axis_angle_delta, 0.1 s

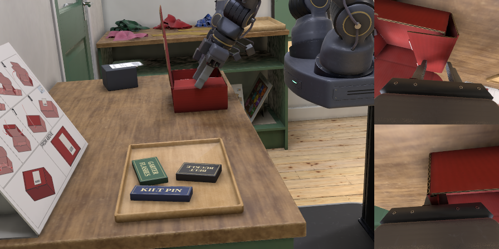R 470 -120 25, 48 -1 -87, 0 100 -1, 9. L 469 114 93, 54 -13 -83, -2 99 -16, 50. Base. Camera 541 1457 407, -2 -95 -31, -100 4 -6

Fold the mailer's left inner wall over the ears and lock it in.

right position: 0.0 0.1 -0.2; rotation: 0.56 -0.61 -0.56 0.1; gripper: 0.0
left position: 0.1 0.0 -0.2; rotation: -0.98 0.14 -0.15 1.8; gripper: 5.0
base: 0.0 0.0 0.0
